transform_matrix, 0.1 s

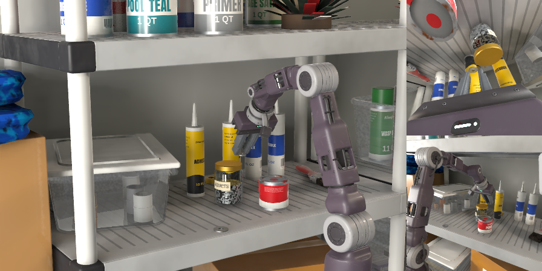R 621 68 147, 65 9 -76, -14 99 0, 23. Camera -1155 697 563, 94 -27 -20, -28 -96 -1
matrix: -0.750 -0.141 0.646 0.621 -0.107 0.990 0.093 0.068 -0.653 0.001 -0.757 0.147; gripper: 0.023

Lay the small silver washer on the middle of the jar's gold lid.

matrix: -0.756 -0.191 0.626 0.607 -0.145 0.981 0.125 0.099 -0.638 0.003 -0.770 0.141; gripper: 0.000
